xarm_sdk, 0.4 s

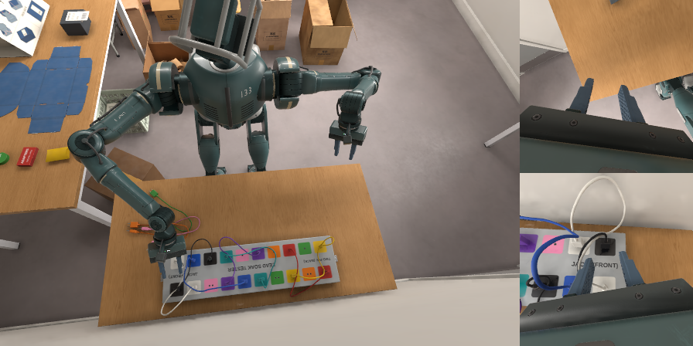R 641 -234 116, 69 -3 -73, 19 -96 22, 42. L 315 397 256, 34 12 -93, -52 -80 -30, 42. Base. Camera 711 19 1045, -40 8 -91, 10 99 4
right.set_servo_cartesian([641.4, -233.8, 115.5, 163.5, -40.6, 22.4])
right.set_gripper_position(323)
left.set_servo_cartesian([315.1, 396.9, 255.8, -162.2, -12.1, -37.1])
left.set_gripper_position(322)
base.move(0.0, 0.0, 0.0)

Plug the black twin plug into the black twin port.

right.set_servo_cartesian([619.3, -238.6, 132.2, 153.3, -30.4, 40.2])
left.set_servo_cartesian([315.2, 397.4, 256.1, -162.2, -12.1, -37.1])
